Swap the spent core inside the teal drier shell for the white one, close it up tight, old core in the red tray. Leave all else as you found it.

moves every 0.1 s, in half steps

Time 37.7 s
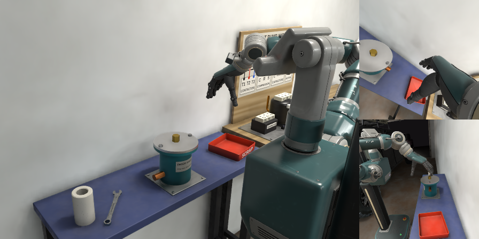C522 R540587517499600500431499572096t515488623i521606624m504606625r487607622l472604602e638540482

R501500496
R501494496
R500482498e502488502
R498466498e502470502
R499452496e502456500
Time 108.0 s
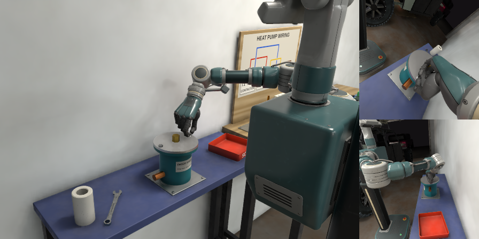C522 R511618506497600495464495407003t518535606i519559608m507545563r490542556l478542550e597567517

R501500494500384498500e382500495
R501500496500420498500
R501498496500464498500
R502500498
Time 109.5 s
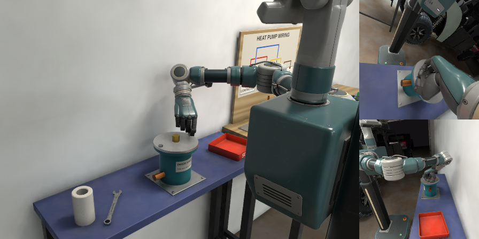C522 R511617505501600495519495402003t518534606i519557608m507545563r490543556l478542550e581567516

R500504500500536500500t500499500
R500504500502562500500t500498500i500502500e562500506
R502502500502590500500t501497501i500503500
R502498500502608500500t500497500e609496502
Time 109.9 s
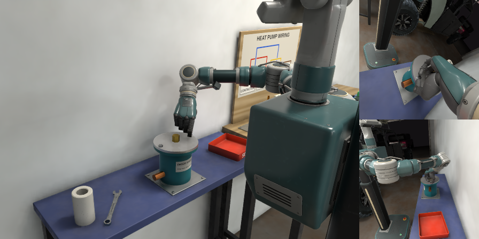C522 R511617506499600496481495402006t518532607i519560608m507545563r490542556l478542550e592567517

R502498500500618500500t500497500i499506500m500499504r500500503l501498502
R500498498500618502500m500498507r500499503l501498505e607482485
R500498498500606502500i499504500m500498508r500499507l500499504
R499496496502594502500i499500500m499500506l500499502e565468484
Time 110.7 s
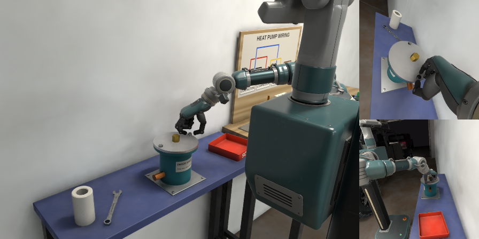C522 R511618506496600500400496496011t518529607i517566608m506543573r490540565l479539559e619558513

R501498494500574500500e496480499
R501500496500578500500
R498498498502582500500
R498498498502592498500
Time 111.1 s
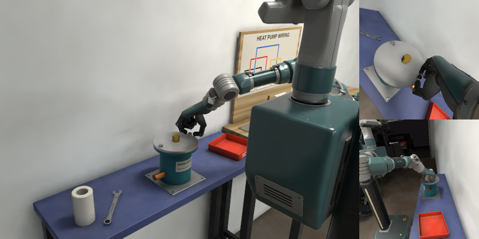C522 R511618506496600502412495547011t518529607i518565608m506543573r490540566l479539560e615556513

R499500496500604498500e413490517
R499500496500614498500
R501502496502616498500e374486506
R501500496502584498500
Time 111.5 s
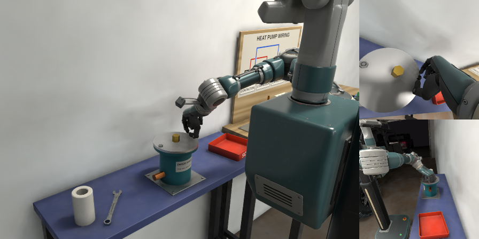C522 R511618506498600504467495594011t518529607i518565608m506543573r490540566l479539560e595554516

R500498498502540498500
hold
hold
R501500496
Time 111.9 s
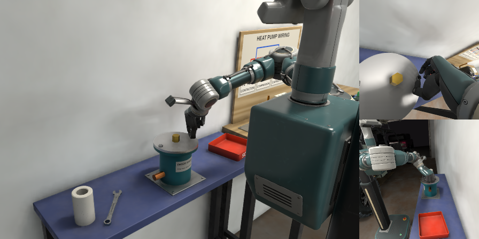C522 R512618506499600505484495599011t518529607i518565608m506543573r490540566l479539560e589553515

hold
hold
R499500496
hold
hold
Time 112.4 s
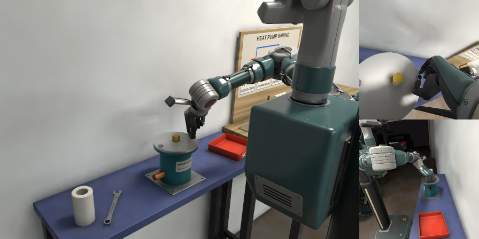C522 R511618506499600505484495599011t518529607i518565608m506543573r490540566l479539560e589553515

hold
Rt500504500i501495500
Rt500505500
Ri500495500
Ri500495500
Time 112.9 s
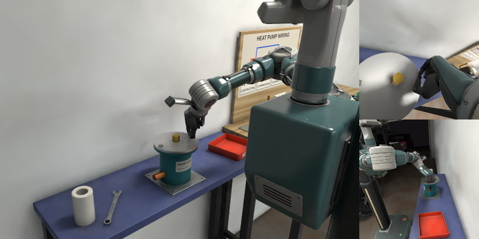C522 R511618506499600505484495599004t518533607i518561608m506543574r490540566l479539560e589553515

Rt500501500i500495500
R501498496t500502500i500500499
R501498496t500499499i500498498
Rt500501498i501496497m500500499r500500499l500500499
Rt500503498i501493498m501500497r500500497l500500497
Ri501494498
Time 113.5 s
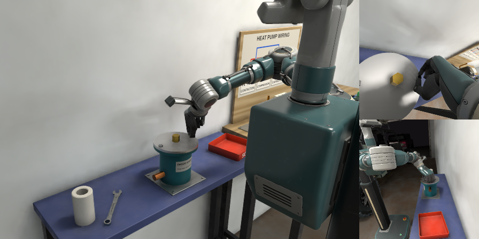C522 R511618506499600505484495599002t518534606i518558608m506543571r490540564l479539558e589553515

R501498496500490500500m500500497r500500497l501500497
R501498496500464500500m500500497r500500497
R501498496500432500500m500500497r500500497l501501498
R501498496500404502500i501494497m500500497r500500497l500500498e609512496
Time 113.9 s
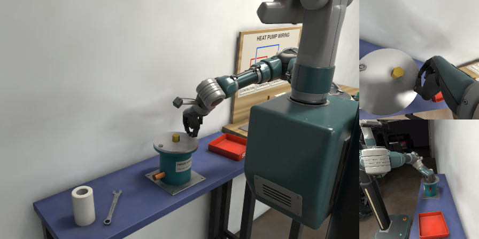C522 R511618506499600504455495589002t517534606i518558608m507543568r490540561l479540555e596554516

R501498496500392502500m500500497r500500497l500500498
R501498496500394502500m500500497l500500498e601500483
R501500496500402502500m500500497r500501498l500501498
R499500496499412504500m500501498
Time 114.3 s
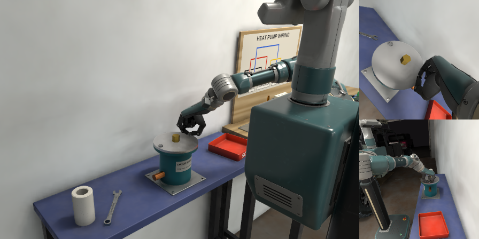C522 R511618506496600502408496539002t517534606i518558608m507543564r490541558l479540552e614555513

R501498496499422504500r499501498l500501499
R500498498500428502500m500502499r499501499l500501499
R500500500500428502500
R500500500500428502500r500502499l500501499e495528505
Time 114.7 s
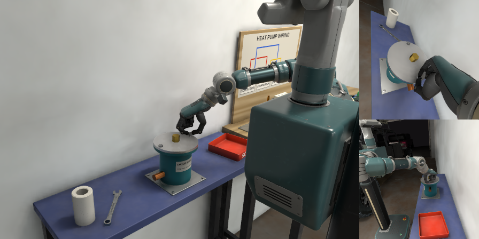C522 R511617506495600500401495489003t517534606i518558608m507545563r490542557l478541551e618556512

R498500500500426502500e485550510
R498500498500422500500e468562514
R500502498500406500500
R501502496500390500500
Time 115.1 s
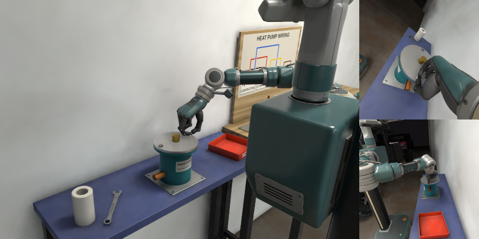C522 R511617506496600497424495436003t518534606i518558608m507545563r490543556l478542551e612566515

R501502496498380500500
R501500496498378500500
R501500496498378500500e375502502
R501500494500386500500
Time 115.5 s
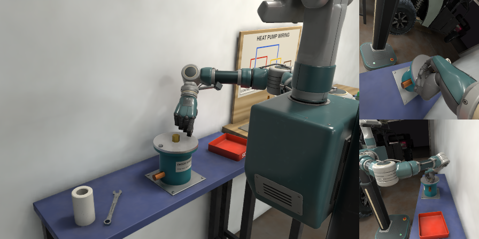C522 R511617505499600494496494400003t518534606i518558608m507545563r490543556l478542551e591569516

R501500496500424498500e424492492
R501500496500466498500
hold
hold
hold
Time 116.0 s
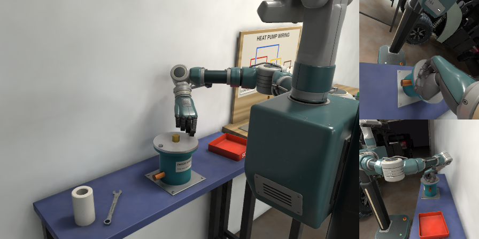C522 R511617505501600494520494402003t518534606i518558608m507545563r490543556l478542551e581568516

R500496498
R500492498
R500490498
hold
